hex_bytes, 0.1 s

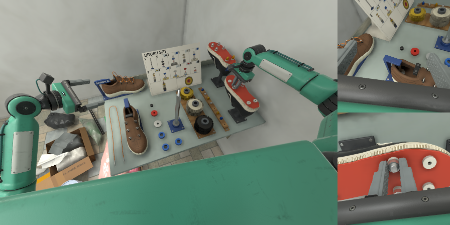R 404 572 575, 0 100 1, -35 -1 94, 18. L -316 412 375, 60 44 67, 61 29 -74, 110. Base. Camera 765, 0 83 55, 100 0 0

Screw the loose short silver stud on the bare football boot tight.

7F6805801813807AA8FFF800800800800800800000800800800
